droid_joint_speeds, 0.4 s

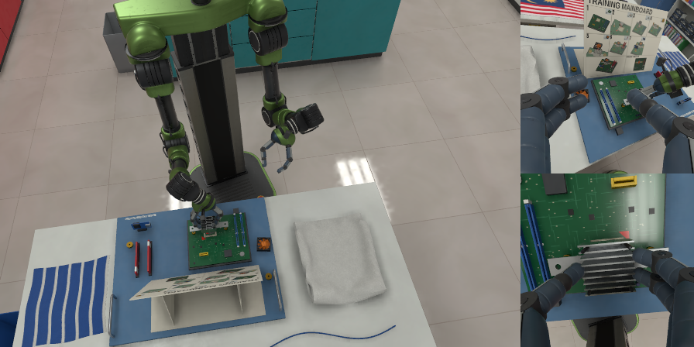R joints 8 1 120 38 -101 107, 497 -220 860, 20 -7 -98, -25 -97 2, 50, tips 0 -33 145, 12 34 146, -12 34 146. L joints 7 3 135 84 -100 76, 491 63 1080, 62 -64 -45, -62 -75 23, 42, tips 0 30 145, 12 -29 147, -12 -29 147. Torso joints 568. Base. Camera 1243 -263 2247, -53 19 -83, 38 92 -3

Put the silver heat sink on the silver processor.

[0.01, -0.01, -0.03, 0.00, 0.02, -0.03, 0.72, 0.000, 0.000, 0.000, 0.000, 0.000, 0.000, 0.000, 0.000, 0.000, 0.00, 0.00, 0.00, 0.00, 0.00, 0.00, 0.66, 0.000, 0.000, 0.000, 0.000, 0.000, 0.000, 0.000, 0.000, 0.000, 0.000, 0.000, 0.000, 0.000]
